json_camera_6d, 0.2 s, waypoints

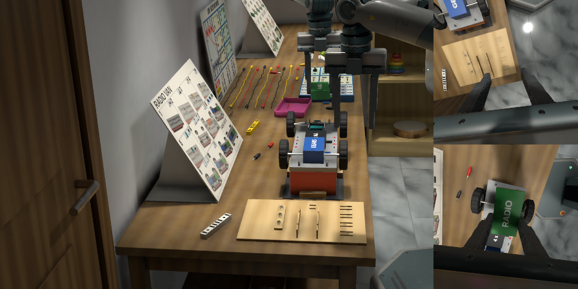R 303 -163 1881, 6 93 36, 99 -2 -12, 53. L 312 -51 1456, 6 93 36, 96 5 -29, 65. Base. Camera 760, -6 -93 -36
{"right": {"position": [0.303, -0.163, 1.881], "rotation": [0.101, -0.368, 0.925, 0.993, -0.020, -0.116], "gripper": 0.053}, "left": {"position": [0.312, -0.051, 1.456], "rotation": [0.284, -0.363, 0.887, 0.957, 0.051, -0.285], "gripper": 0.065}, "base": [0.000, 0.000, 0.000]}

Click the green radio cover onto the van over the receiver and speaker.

{"right": {"position": [0.302, -0.162, 1.880], "rotation": [0.100, -0.369, 0.924, 0.993, -0.017, -0.115], "gripper": 0.043}, "left": {"position": [0.312, -0.050, 1.455], "rotation": [0.284, -0.365, 0.887, 0.957, 0.051, -0.285], "gripper": 0.065}, "base": [0.011, 0.037, -0.057]}
